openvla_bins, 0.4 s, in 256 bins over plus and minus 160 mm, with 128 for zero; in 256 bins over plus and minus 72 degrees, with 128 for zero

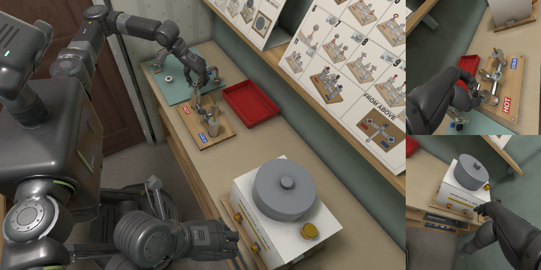R 8 246 556, 2 57 82, 99 -15 8, 96, tips 15 -12 123, 21 106 124, 4 106 125, -13 107 122, -28 104 102. L -28 -209 971, 2 57 82, -95 -25 20, 25, tips 15 -26 124, 24 -64 125, 7 -67 125, -10 -43 56, -22 -42 51. Base. Camera 834, -2 -57 -82

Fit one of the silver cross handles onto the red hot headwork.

128 128 128 128 128 128 255 128 128 128 128 128 128 128 128 128 128 128 128 128 128 128 128 131 132 128 128 128 26 128 128 128 128 128 128 128 128 128 128 128 128 128 128 128 128 128 128
